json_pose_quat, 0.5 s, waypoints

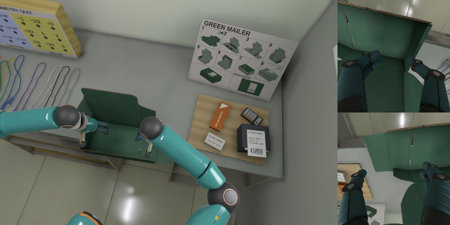R 509 -131 952, 16 2 -99, -4 100 2, 124, tips 0 -71 146, 12 70 148, -12 69 148. L 491 112 956, 19 -6 -98, -20 97 -10, 59, tips 0 39 146, 12 -38 147, -12 -37 147. Base. Camera 229 -231 1855, 41 7 -91, 23 -97 3
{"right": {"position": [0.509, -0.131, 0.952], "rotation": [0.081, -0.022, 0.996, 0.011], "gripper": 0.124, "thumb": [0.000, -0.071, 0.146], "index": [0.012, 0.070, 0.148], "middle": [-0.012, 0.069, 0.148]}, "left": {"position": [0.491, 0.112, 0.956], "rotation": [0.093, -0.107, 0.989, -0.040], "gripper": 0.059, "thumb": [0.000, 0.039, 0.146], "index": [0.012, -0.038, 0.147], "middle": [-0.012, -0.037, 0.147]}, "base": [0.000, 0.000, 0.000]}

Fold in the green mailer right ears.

{"right": {"position": [0.536, -0.204, 0.953], "rotation": [0.081, -0.030, 0.996, 0.011], "gripper": 0.126, "thumb": [0.000, -0.075, 0.145], "index": [0.012, 0.075, 0.147], "middle": [-0.012, 0.074, 0.146]}, "left": {"position": [0.518, 0.094, 0.865], "rotation": [0.093, -0.117, 0.989, -0.003], "middle": [-0.012, -0.038, 0.147]}}
